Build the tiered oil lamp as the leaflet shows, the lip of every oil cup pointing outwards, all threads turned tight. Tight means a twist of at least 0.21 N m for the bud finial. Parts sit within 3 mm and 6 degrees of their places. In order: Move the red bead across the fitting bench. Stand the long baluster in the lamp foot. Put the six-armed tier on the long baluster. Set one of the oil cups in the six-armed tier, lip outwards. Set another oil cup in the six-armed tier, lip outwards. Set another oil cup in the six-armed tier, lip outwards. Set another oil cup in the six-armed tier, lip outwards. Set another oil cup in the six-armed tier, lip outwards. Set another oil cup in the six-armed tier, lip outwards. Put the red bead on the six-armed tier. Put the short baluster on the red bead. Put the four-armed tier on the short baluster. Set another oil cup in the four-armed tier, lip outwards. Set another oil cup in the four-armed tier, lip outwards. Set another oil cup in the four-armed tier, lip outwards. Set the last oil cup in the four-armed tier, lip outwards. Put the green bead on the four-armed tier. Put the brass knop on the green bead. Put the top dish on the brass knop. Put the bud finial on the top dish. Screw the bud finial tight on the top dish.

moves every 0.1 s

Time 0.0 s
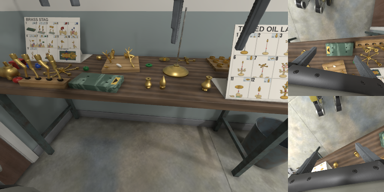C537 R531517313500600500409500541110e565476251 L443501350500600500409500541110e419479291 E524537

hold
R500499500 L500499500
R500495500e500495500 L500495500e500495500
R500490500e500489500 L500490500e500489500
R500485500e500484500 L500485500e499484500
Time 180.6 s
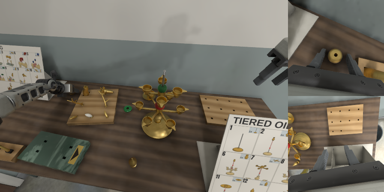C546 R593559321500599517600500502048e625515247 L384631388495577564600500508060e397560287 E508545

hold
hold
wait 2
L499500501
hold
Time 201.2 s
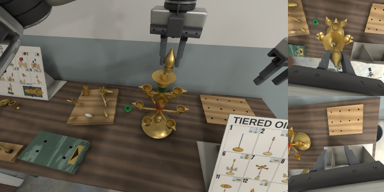C546 R593559321500599517600500502048e625515247 L518546325500600500598500481031e449504307 E508545

L497502507500449500500
L497501508500447500500
L497501507500449500500
L498501505500459500500
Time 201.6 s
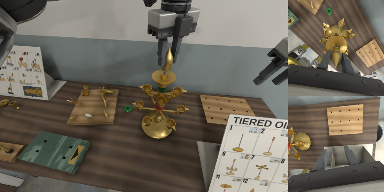C546 R593559321500599517600500502048e625515247 L517547328500600500583500555031e449502306 E508545

L499502504500471500500
L499504502500485501500
L499506500500495500500
L500508500500499500500
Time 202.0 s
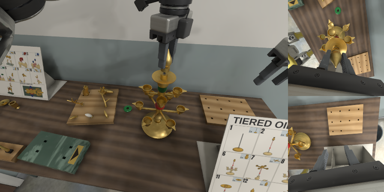C546 R593559321500599517600500502048e625515247 L516549329500600500565500576031e449502306 E508545

L500508500
L500505500500500500500
hold
hold
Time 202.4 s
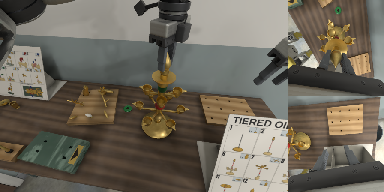C546 R593559321500599517600500502048e625515247 L516551330499600500565501576031e448502307 E508545

L500501500500516500500
L501501500500534500500
L500501500500545500500
L500501499500551500500
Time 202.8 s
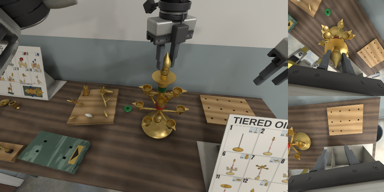C546 R593559321500599517600500502048e625515247 L516551330499600500594501534031e448504307 E508545

L500501499500554500500
L500501499499555500500
L500501499499555500500
L499501499499555500500
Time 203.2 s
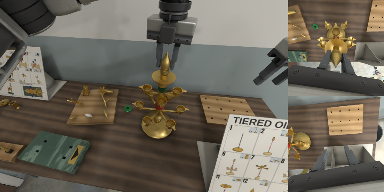C546 R593559321500599517600500502048e625515247 L516551330500600500589501454031e449508309 E508545

L499501499499555499500
L499501499499555500500
L499501499499555500500
L498501499499555500500e498504501
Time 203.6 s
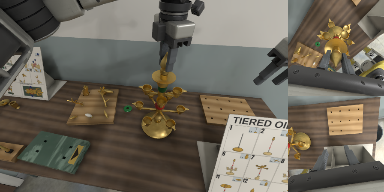C546 R593559321500599517600500502048e625515247 L517551330500600501526501404031e449510310 E508545

L498501499499555500500
L498500500499554500500
L498500500499554500500
L498500500499555500500e499503501
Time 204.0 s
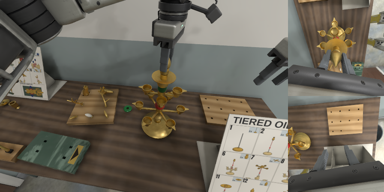C546 R593559321500599517600500502048e625515247 L517551329501600500447501415031e449512310 E508545

L498500500499555500500e499495499
L498500500499554501500
L498500501500554501500
L498500501500555501500
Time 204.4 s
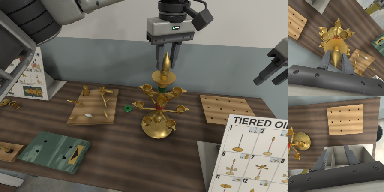C546 R593559321500599517600500502048e625515247 L516551329501600500402501481031e448512310 E508545

L499500501500555501500e500497499
L499500501500554500500e499492498
L499500501500553500500
L499500501500552500500
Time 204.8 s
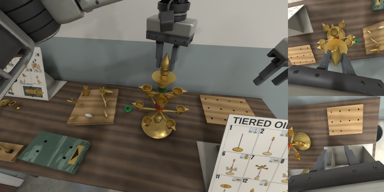C546 R593559321500599517600500502048e625515247 L516551329500600499419501558031e448512310 E508545

L500500501500544500500
L500499500500533500500
L500499500500518500500
L500499500500506500500
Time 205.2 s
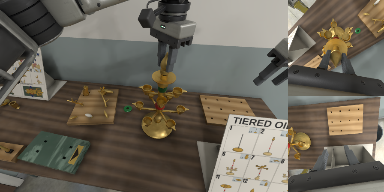C546 R593559321500599517600500502048e625515247 L516551329500600499448501586031e449513310 E508545

hold
hold
L500500500500500500513
hold
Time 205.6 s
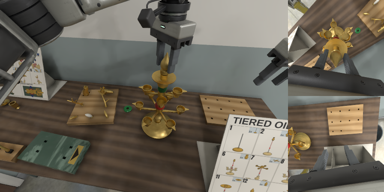C546 R593559321500599517600500502048e625515247 L516551329500600499448501586044e449513310 E508545

hold
hold
L500500500500490500500
L500500500500473500500
L500500500500458500500
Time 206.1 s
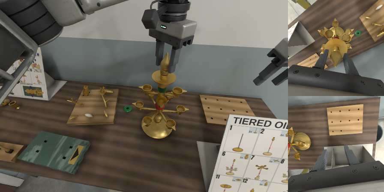C546 R593559321500599517600500502048e625515247 L516551329500600499433501575044e449513310 E508545

L500500500500449500500
L500500500500444500500
L500500500500442501500e500491497
L500500500500442501500
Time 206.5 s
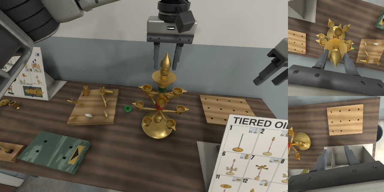C546 R593559321500599517600500502048e625515247 L516551329500600500400500502044e448510310 E508545

L501500500500442500500
L500500500500441500500
L500500500500441500500
L500500500500442500500
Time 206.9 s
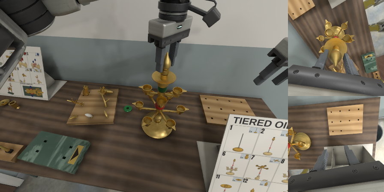C546 R593559321500599517600500502048e625515247 L516551329500600499435499424044e448507309 E508545

L500499500500442500500
L500500501500442500500e499489496
L500500501500442500500
L500499500500442500500
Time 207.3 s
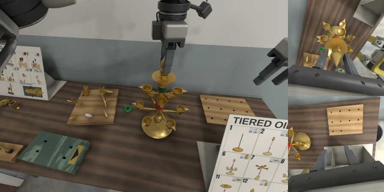C546 R593559321500599517600500502048e625515247 L516551330500600499516499401044e448503307 E508545

L500500500500442500500
L500500500500442501500
L500500500500442501500
L500500500500442500500
